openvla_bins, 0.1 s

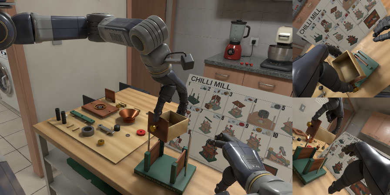R 172 167 527, -19 43 88, 3 -90 44, 96, tips 15 -12 123, 21 106 124, 4 106 125, -13 107 122, -28 104 102. L 65 49 607, -17 94 30, -74 8 -67, 90, tips 15 4 124, 24 -100 125, 6 -101 125, -10 -43 56, -22 -42 51. Base. Camera 1392, 3 -92 -40

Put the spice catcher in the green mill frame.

128 128 128 128 128 128 255 128 128 128 128 128 128 128 128 128 128 128 128 128 128 128 128 139 133 128 116 122 198 127 128 128 128 128 128 128 128 128 128 128 128 128 128 128 128 128 128
